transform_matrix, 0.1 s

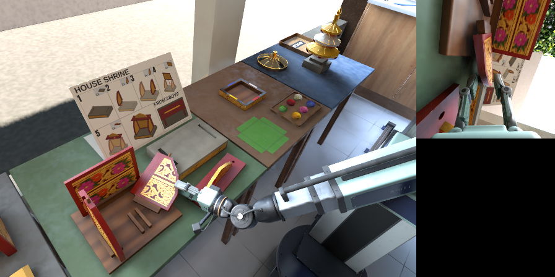R 460 -528 57, 22 -95 -22, 26 -16 95, 34. Base. Camera 774 -180 772, -54 -45 -71, -70 71 9
matrix: 0.942 0.257 0.217 0.460 0.263 -0.161 -0.951 -0.528 -0.210 0.953 -0.220 0.057; gripper: 0.034
base: 0.000 0.000 0.000

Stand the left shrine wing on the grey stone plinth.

matrix: 0.942 0.257 0.216 0.466 0.262 -0.161 -0.951 -0.559 -0.210 0.953 -0.219 0.051
